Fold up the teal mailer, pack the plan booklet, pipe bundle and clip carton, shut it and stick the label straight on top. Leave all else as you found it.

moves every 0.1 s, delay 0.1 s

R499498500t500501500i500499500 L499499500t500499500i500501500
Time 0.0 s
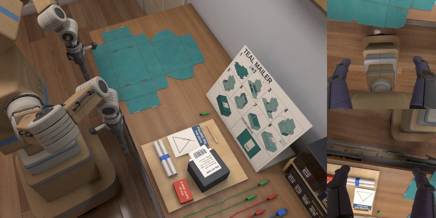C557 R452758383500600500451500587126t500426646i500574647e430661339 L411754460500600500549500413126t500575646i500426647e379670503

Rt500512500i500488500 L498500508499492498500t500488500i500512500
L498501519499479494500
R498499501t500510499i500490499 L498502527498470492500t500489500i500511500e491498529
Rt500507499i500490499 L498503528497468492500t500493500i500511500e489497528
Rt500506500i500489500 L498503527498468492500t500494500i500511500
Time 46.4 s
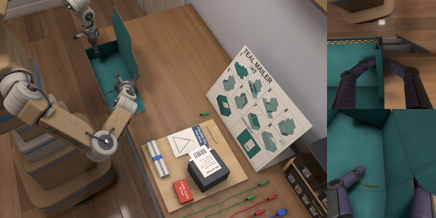C557 R453788479493549587587461529066t500459645i500541647e441742366 L412784520500600499461501592012t500511646i500483645e370691546

Rt500492501 L505464501t500496498i500505500
L504471501t500495498
L502484499t500496498
Ri500497500 Lt500507501i500499501
Lt500510501i500497501
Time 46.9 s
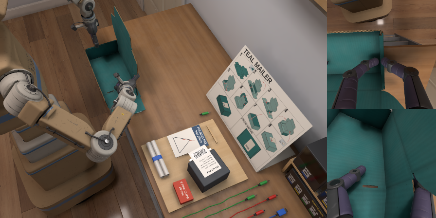C557 R453788479493549587587461529066t500459646i500541647e441742366 L414770520500600500461500592003t500506644i500487645e369683543

Lt500509502
Lt500505501i500497501
hold
L498499501
Rt500492501
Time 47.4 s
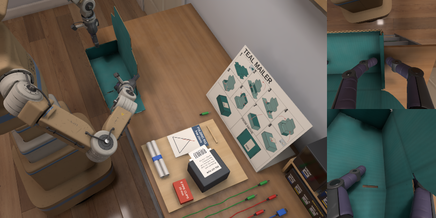C557 R453788479493549587587461529065t500459646i500541647e441742366 L414770520500600500461500592017t500517646i500484646e369683543

hold
L499499501
hold
L499499501500503499500t500495500i500504500
L501499501500519499500
L504499502500537499500t500495500i500505500
L506499503499546499500t500495500i500505500
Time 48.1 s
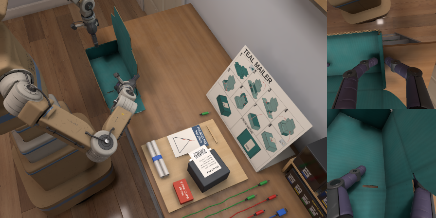C557 R453788479493549587587461530065t500459646i500541647e441742366 L414770520500600500466500594014t500515646i500485646e368682543

Ri500498500 L506499503499548499500t500495500i500505500
Rt500491501 L506499503500548499500t500495500i500505500e501491491
L506499502500548499500t500495500i500505500e501490490
Rt500491502 L506499503499548498500i500505500
L505499503499547498500t500492496i500512494
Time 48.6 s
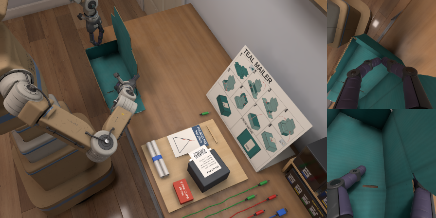C557 R453788479493549587587461530065t500459646i500541646e441742366 L418770522501600498554501584000t500507646i500492647e369678540

L504503503500537499500t500487494i500519491
L503508501500526499500t500494497i500509496
Rt500491500i500499501 L501513500500514499500t500497499i500505498
L499515501i500505498e504514503
L498516501t500487493i500521489e504515504
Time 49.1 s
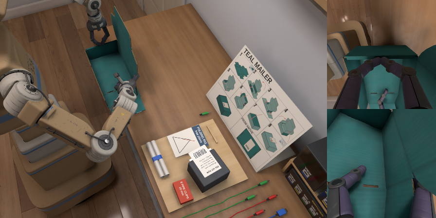C557 R453788479492549587587461530064t500460647i500541647e441741366 L421772522502600497592500539000t500505645i500493646e370677537

Rt500490500 L498515501t500476485i500537476
Ri500498500 Lt500471479i500544466
Rt500490500 Lt500471480i500544467
Lt500472481i500543468
Rt500490500
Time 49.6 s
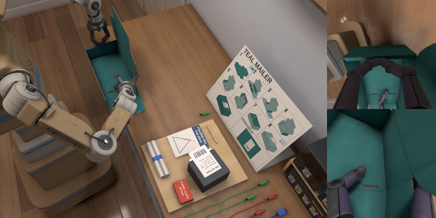C557 R453788479493549587587461529065t500460646i500541647e441742367 L421773522502600497592499539000t500502643i500493644e370679538

Lt500505503i500498502
Rt500490500 Lt500502503i500501502
L498504499498495501500t500502503
Ri500498499 L499490497497488500500i500501502
L502486493494477498500i500502501
Rt500490501 L505490488492466497500t500497499i500504499
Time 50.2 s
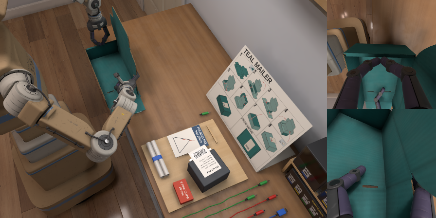C557 R453788479493549587587461529065t500459645i500541646e441742366 L422771522503600495587500549000t500505646i500491647e370679538

Ri500499500 L506497486491459497500t500484492i500523488
L507499486491457497500t500473483i500538474
L507500486490457497500t500469478i500544465
L506501486490457496500
L506501486490457496500e498513509
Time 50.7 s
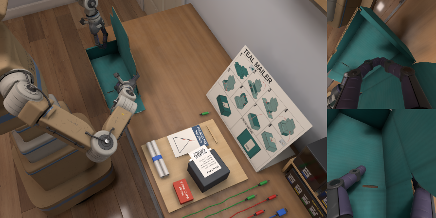C557 R453788479493549587587461529065t500459646i500540646e441742366 L426770514517598485530509595000t500502645i500493646e367684546

Ri500500501 L507501485491458496500t500477484i500536474
L506511487492463497500t500483489i500529482
L504527491494473498500t500490493i500520489
L502540495496485499500t500496497i500510495
L500547499498494499500t500501499i500501499
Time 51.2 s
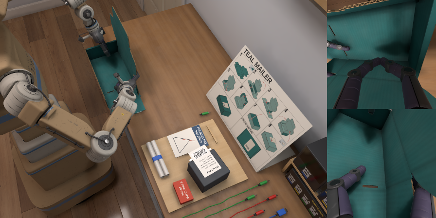C557 R453788479493549587587461529066t500459646i500542647e441742366 L430778507530595488470522593000t500504645i500493646e368693549

Rt500491501 L499543500t500501499
Ri500498500 L498530500i500501499
R499505497 L498517500
R503499496i500497500 L498511499t500495498i500512494
R504497496 Lt500484491i500529482
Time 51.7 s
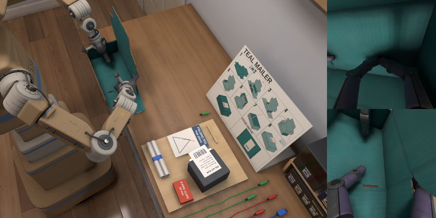C557 R453788478493550586587461529066t500459646i500541647e441742366 L430792508532594488467523592000t500503642i500490646e369705548

R502497497i500499500 Lt500475484i500542468
Rt500504499i500492499 Lt500475484i500542469
Rt500516498i500481496
Rt500525496i500470492 Li500542470
Rt500499500i500509501 Lt500476485
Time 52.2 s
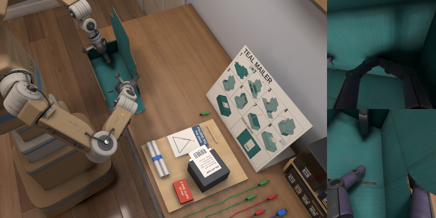C557 R454787477494550586587460529057t500459646i500533646e441741365 L430792507532594487468524592000t500500641i500491644e369705548

R498500499t500500501i500505502 Li500543470
R506497487t500509502i500505502
R519491474t500511500i500500501 Lt500475484
R524491464t500512500 Li500544469
R522493462t500502499i500496499
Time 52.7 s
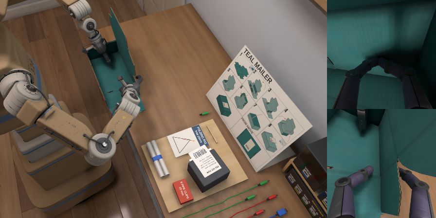C557 R458786472494550586587460529042t500475646i500533647e441738361 L430792507532594487468524592000t500500641i500491644e369705549

R520495461501498497500t500511496i500480495
R520496462501496493500t500504500i500492499
R516498474502491484500i500490501
R511498488504487475500t500500502i500493502e501491496
R509498497505484470500t500502500i500496500
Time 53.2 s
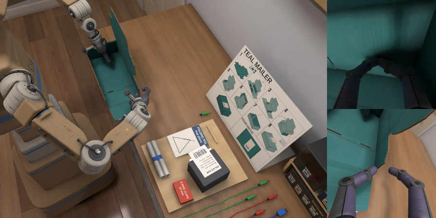C557 R469784453494549587580450534022t500483645i500522646e439730351 L430792507532594487468524592000t500499642i500491644e369705549

R508498500505484469500t500517493i500478490
R507499501504484470500t500502500i500497499
R507498501505484470500t500509496i500484493
R507499501505484470500t500496502i500505503
R507499502504484470500t500506498i500492497
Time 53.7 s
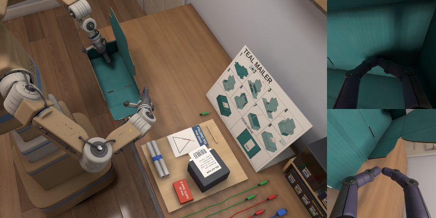C557 R474783453494544590524413544000t500492643i500506642e440729352 L430792507532594487468524592000t500499642i500491645e369705549

R498500517503489479500t500494503i500508505
R485501535i500507504
R470500529
R458499511
R454499508
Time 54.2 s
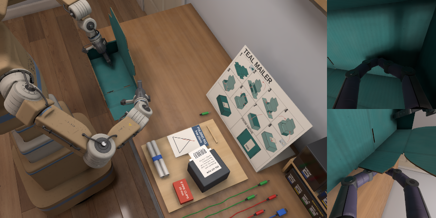C557 R467784463492542590497409542010t500486646i500513647e442732357 L430792508532594487468524592000t500499642i500491645e369705549

R454499517t500499500
R466499531
R480499540e508514527
R496499538
R506499529i500503501
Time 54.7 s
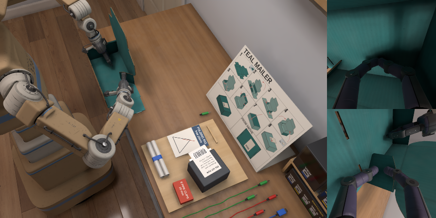C557 R451784474492542590497409542011t500485646i500512646e440737360 L430792508532594487468524592000t500499642i500491645e369705549

R505499499
R499498466i500503501
R494499446500498499500
R492499443500495499500i500501500
R490499444500490500500i500499499
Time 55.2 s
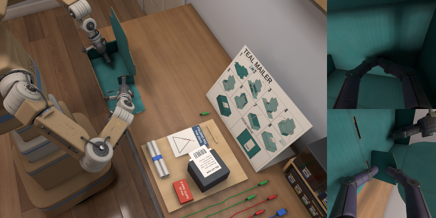C557 R451784468492543590496410542013t500485646i500515647e439734355 L430792507532594487468524592000t500499642i500491645e369705549

R486499446500485500500
R481499447500484500500i500499500
R476499450501484501500
R464499460500489501500
R453499473
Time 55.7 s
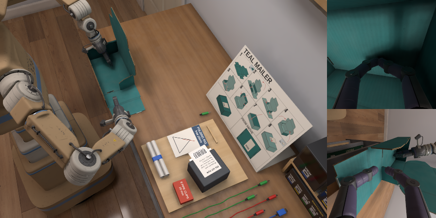C557 R441784438471542586486409540013t500485646i500514647e433722340 L430792507532594487468524592000t500499642i500491645e369705549

R453499497500498500500
R463499522
R486499536
R512499539
R526499542e521523531
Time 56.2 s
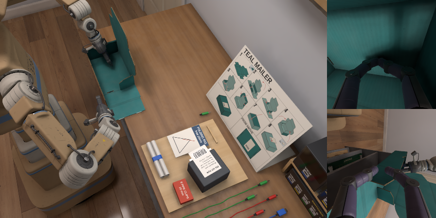C557 R426784444468542585485409540013t500485646i500514647e431721338 L430792508532594487468524592000t500499642i500491645e369705549

R526498545
R511498547
R490498546
R476498535i500503501
R471499521
